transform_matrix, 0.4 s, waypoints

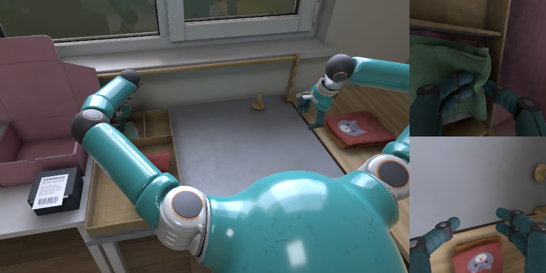R 454 -241 140, 31 -1 -95, 95 -1 31, 52, tips 0 -35 145, 12 34 147, -12 34 146. L 646 449 42, 0 50 -86, 0 86 50, 14, tips 0 16 146, 12 -15 147, -12 -14 147. Base. Camera -226 253 721, 74 -15 -65, -20 -98 0
right matrix: 0.016 0.950 0.313 0.454 1.000 -0.015 -0.006 -0.241 -0.001 0.313 -0.950 0.140; gripper: 0.052; thumb: 0.000 -0.035 0.145; index: 0.012 0.034 0.147; middle: -0.012 0.034 0.146
left matrix: -1.000 -0.001 -0.004 0.646 -0.003 0.864 0.503 0.449 0.003 0.503 -0.864 0.042; gripper: 0.014; thumb: 0.000 0.016 0.146; index: 0.012 -0.015 0.147; middle: -0.012 -0.014 0.147
base: 0.000 0.000 0.000

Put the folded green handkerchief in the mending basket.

right gripper: 0.053; middle: -0.012 0.035 0.147
left matrix: -1.000 0.000 -0.004 0.646 -0.002 0.864 0.503 0.453 0.003 0.503 -0.864 0.046; gripper: 0.022; thumb: 0.000 0.021 0.145; index: 0.012 -0.019 0.147; middle: -0.012 -0.019 0.147
